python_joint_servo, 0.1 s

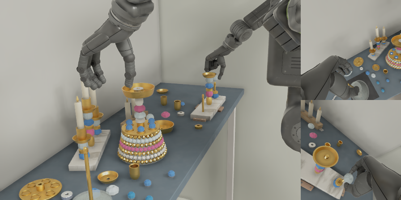R joints 12 103 -46 122 44 -27 59, 343 -433 119, 0 0 -100, 100 0 0, 15, tips 16 26 124, 15 66 125, 7 45 63, -10 43 56, -22 41 51. L joints 48 117 -42 120 113 -49 13, 327 433 337, 0 -20 -98, -100 0 0, 47, tips 15 -16 124, 21 -78 126, 4 -78 125, -12 -78 122, -27 -80 109. Torso joints 365. Base. Camera -25 1019 518, 40 -86 -32, -91 -41 -5
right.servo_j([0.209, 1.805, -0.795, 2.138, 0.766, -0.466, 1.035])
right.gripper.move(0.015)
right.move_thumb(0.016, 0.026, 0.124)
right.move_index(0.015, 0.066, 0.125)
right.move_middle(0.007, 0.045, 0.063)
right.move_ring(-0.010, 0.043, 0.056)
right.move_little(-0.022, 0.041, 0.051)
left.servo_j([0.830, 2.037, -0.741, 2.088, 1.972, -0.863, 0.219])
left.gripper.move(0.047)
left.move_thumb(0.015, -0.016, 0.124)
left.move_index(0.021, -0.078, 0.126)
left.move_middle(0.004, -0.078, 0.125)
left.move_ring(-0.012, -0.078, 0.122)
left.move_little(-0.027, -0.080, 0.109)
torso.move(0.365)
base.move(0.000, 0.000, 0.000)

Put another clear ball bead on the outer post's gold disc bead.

right.servo_j([0.215, 1.790, -0.809, 2.140, 0.734, -0.475, 1.055])
right.gripper.move(0.000)
right.move_thumb(0.016, 0.039, 0.121)
right.move_index(0.017, 0.053, 0.121)
right.move_middle(0.007, 0.044, 0.063)
right.move_ring(-0.011, 0.042, 0.057)
right.move_little(-0.021, 0.041, 0.052)
left.gripper.move(0.048)
left.move_thumb(0.015, -0.015, 0.124)
